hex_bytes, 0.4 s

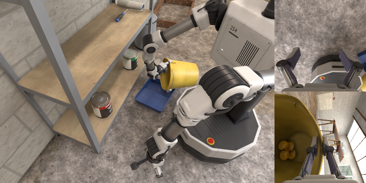R 275 911 1095, 70 5 71, 9 -100 -2, 11. L 75 825 254, 0 100 0, -39 0 92, 96. Camera 1261, 0 76 65, 100 0 0

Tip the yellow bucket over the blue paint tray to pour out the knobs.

87D7F67B979E78A79EFFF800801800800800800000
